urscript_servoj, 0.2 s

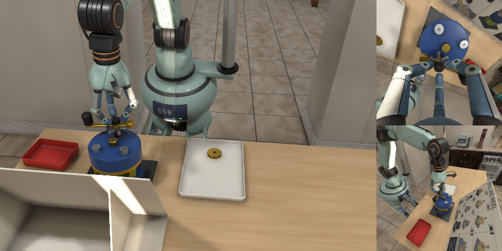R joints 0 20 75 -1 74 86, 531 2 191, 0 -1 -100, 8 -100 1, 27, tips 0 -21 147, 19 11 147, -18 11 146. Torso joints 158. Base. Camera 1197 334 661, -80 -18 -57, -22 98 0
servoj([-0.0075, 0.3529, 1.3083, -0.0089, 1.2883, 1.5021])
rq_move(207)
set_thumb([0.000, -0.021, 0.147])
set_index([0.019, 0.011, 0.147])
set_middle([-0.018, 0.011, 0.146])
set_torso([0.158])
set_base([0.000, 0.000, 0.0000])

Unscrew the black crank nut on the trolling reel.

servoj([-0.0071, 0.3499, 1.3136, -0.0081, 1.2809, 2.0162])
rq_move(208)
